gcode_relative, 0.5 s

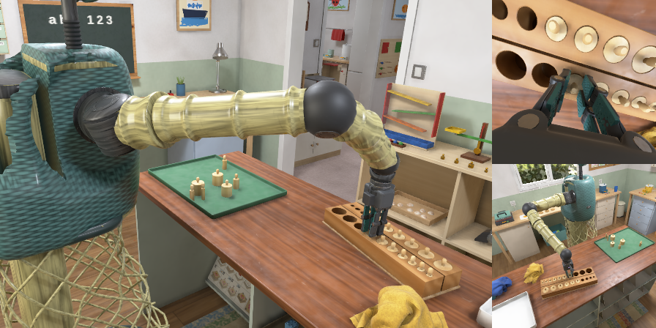R 749 -538 82, 0 1 -100, -21 -98 -1, 24. Base. Camera -284 -1191 727, 57 74 -36, 80 -60 3

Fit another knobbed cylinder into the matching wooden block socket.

G91 G1 X-0.4 Y3.9 Z48.2
